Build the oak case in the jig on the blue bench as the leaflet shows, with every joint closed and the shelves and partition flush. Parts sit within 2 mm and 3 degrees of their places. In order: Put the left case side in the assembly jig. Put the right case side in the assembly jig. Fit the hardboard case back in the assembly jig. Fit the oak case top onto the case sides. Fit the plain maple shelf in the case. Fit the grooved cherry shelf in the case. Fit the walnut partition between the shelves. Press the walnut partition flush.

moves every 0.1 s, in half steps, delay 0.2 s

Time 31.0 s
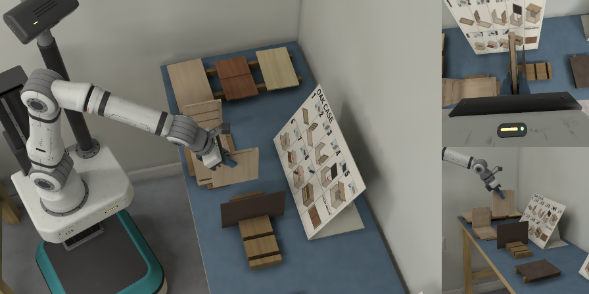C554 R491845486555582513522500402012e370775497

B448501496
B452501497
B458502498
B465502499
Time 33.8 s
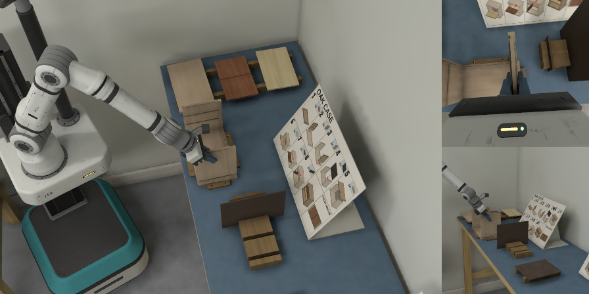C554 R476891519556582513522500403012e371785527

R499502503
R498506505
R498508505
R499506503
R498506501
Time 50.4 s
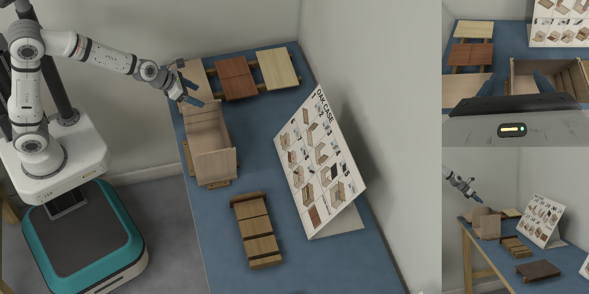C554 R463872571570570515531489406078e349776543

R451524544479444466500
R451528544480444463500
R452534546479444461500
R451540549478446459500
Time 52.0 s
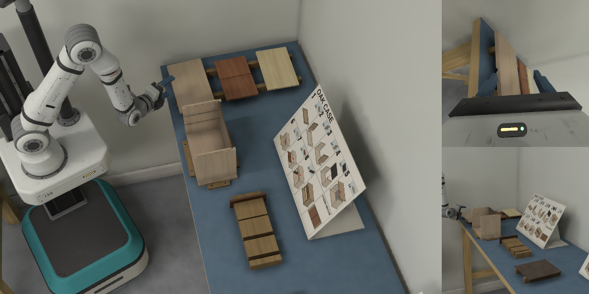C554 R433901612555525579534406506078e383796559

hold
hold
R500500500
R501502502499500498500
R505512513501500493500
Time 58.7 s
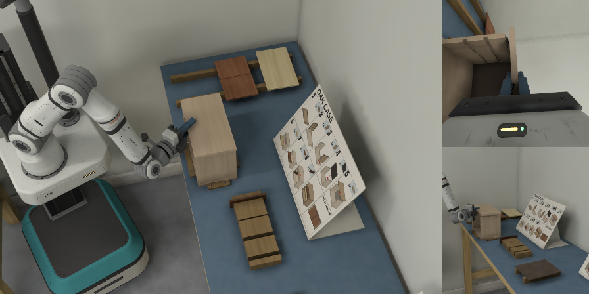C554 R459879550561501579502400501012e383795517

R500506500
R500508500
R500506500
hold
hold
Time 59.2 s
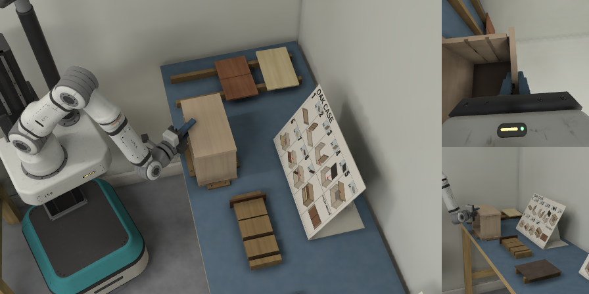C554 R459880550561500579501400500012e384796516

hold
R500498500
R500494500
hold
hold
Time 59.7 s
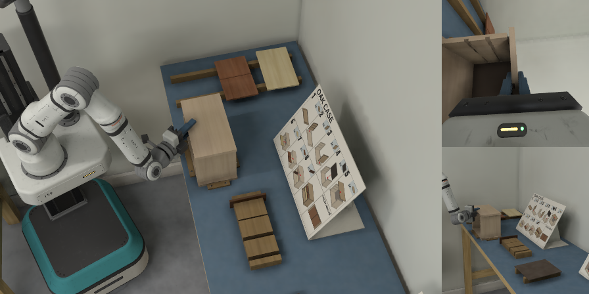C554 R459880550561500579500400500012e385796516

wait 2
R498500501
R498502501
R498506501
hold
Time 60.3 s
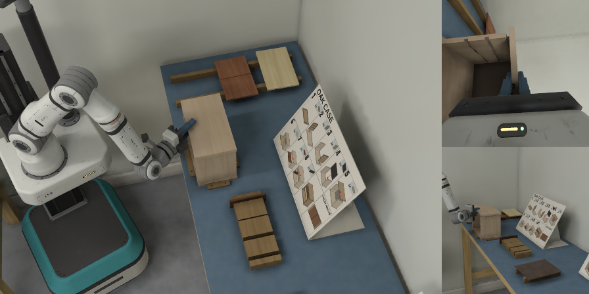C554 R459880550561501579501400501012e384795516

hold
hold
R500498500
R500494500
hold
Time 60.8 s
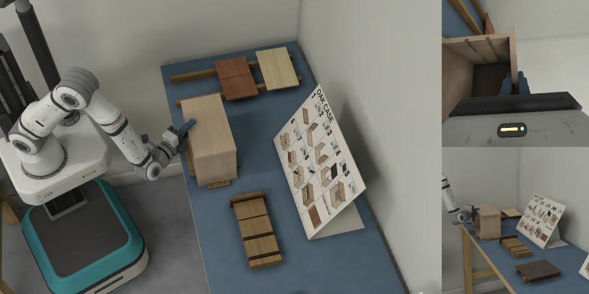C554 R459880550561500579500400500012e385796516

hold
hold
hold
R500500500
R500502500
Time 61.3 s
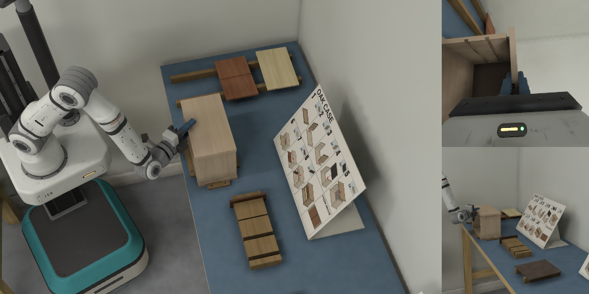C554 R459880550561501579501400500012e384795516

R500506500
hold
hold
hold
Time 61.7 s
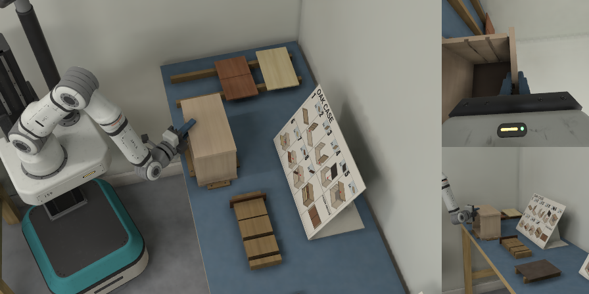C554 R459880550561500579501400500012e385796516

R500498500
R500494500
hold
hold
hold
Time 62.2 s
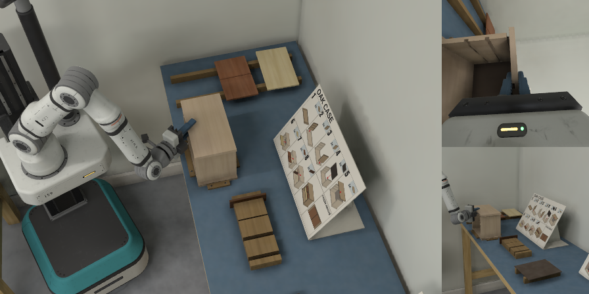C554 R459880550561501579501400500012e384796516

hold
R499500503
R499502503
R501506502
R500504500
hold
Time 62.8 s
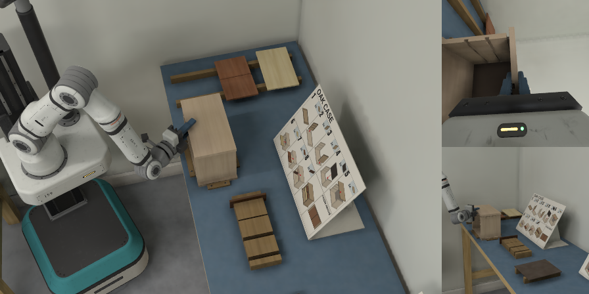C554 R459880550561501579501400500012e384796516

hold
R500498500
R500496500
hold
R500496500
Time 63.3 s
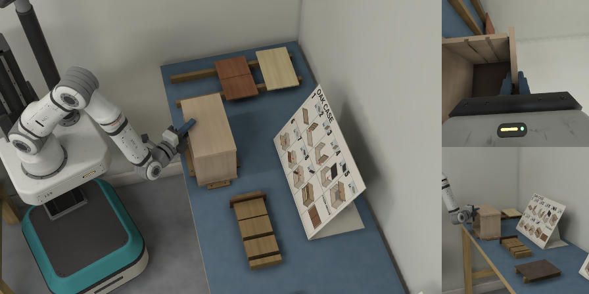C554 R459880550561500579500400500012e385796516

hold
hold
hold
hold
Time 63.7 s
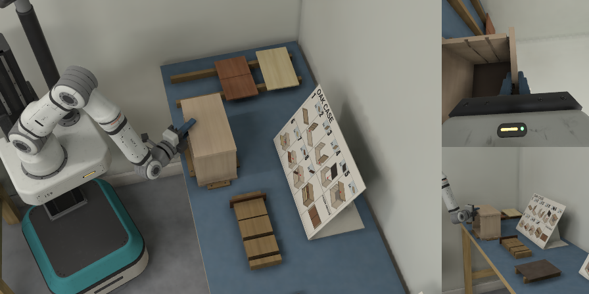C554 R459880550561501579502400501012e384795517

R502498499
R502502499
R500504500
hold
hold
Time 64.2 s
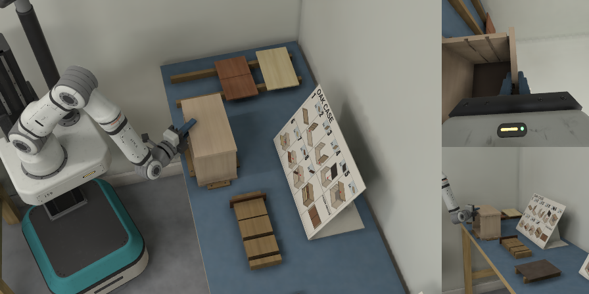C554 R460880550561501579501400501012e384796517

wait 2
R498498501
R498500501
hold
R500502500
hold
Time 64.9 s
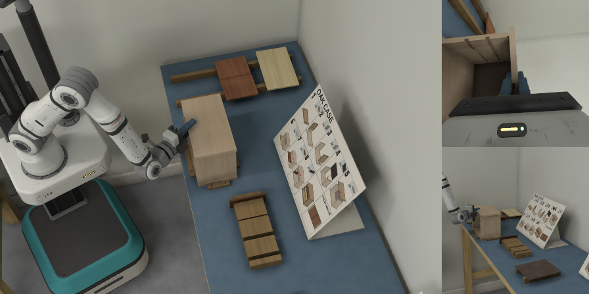C554 R459880550561501579501400500012e384796516

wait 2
R500506500499500503500
R500512500498500505500
R500518500498500508500
R500522500498500513500
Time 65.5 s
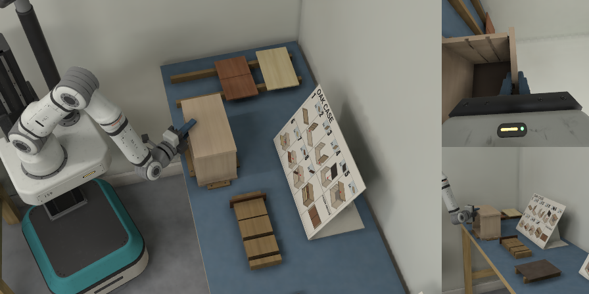C554 R460880550561500579501400500012e385796516

R500524500498500517500
R500526500497500520500
R500526500
R500524500494502514500
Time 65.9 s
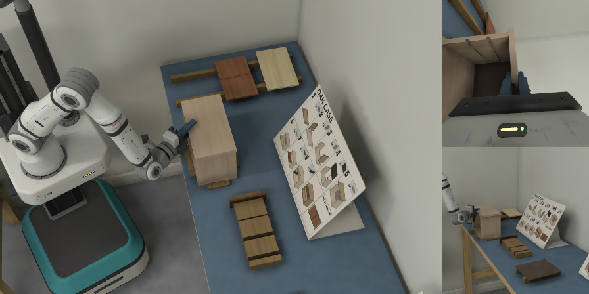C554 R459881550561501579502400499013e385797516

hold
hold
R500510500496500500500
R500502500498500492517
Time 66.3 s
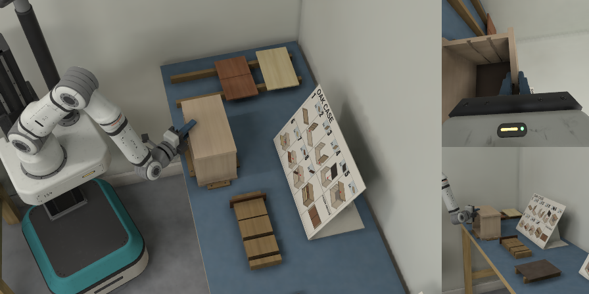C554 R459881550561502579505400499013e385796516

R500500500499500494500
hold
hold
hold
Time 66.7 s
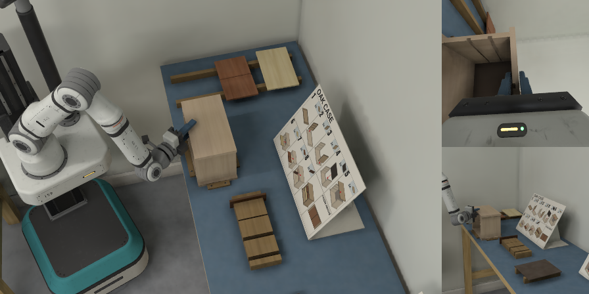C554 R460882550561500579500400500022e386797516

hold
R487500484
R474500469
R465500453
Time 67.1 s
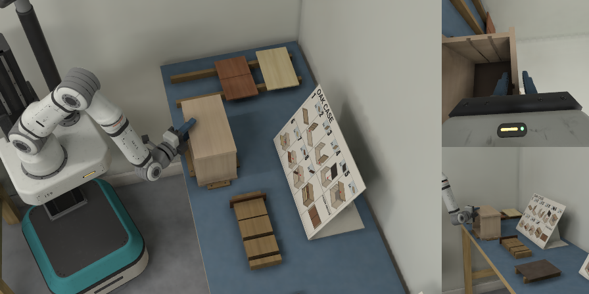C554 R460881550561500579500400500030e386797516

R460498451499500503540
R450496461498500508540
R439492480495500516540
R444486530490500528540
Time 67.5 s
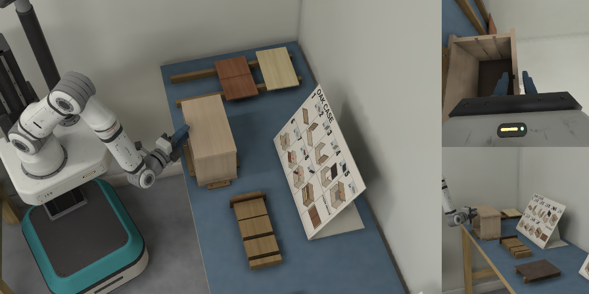C554 R454881543561500579501400500030e382796511

R454480579486500537537
R469478612485500540500
R484482618484502538500
R501484615486502533500
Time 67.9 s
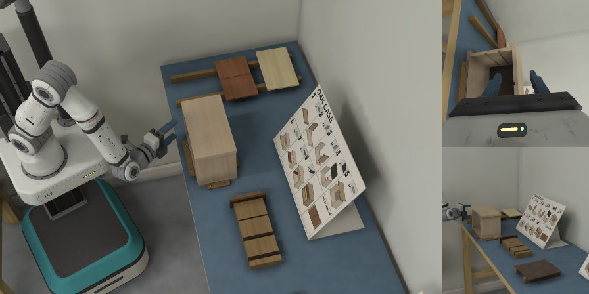C554 R442879547560516578519402506067e369786517

R512484616487502530500
R529484614487504527500
R543486609485504524500
R559490602484504517500
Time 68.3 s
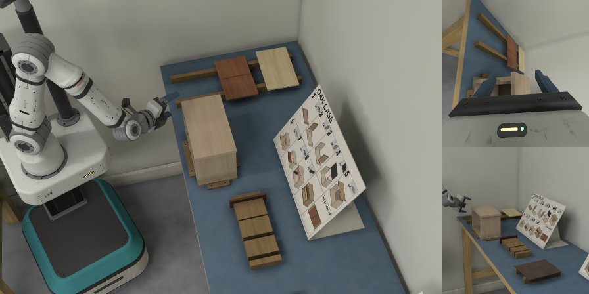C554 R441876567555536575539409514086e355778533

R573494593486504512500
R587498585487506509500
R593504580488506507500
R599510574490506503500
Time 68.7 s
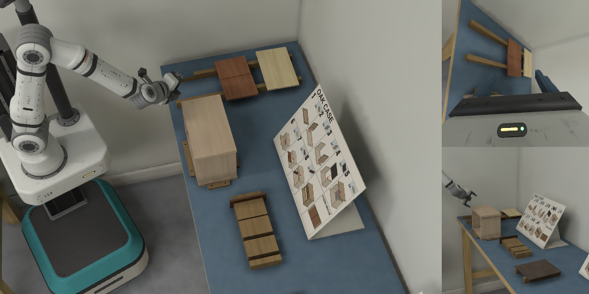C554 R453873591550552569554419522086e356778541

R602516568491506500500
R605522564493506499500
R605528564495506498500
R604534562497508499500
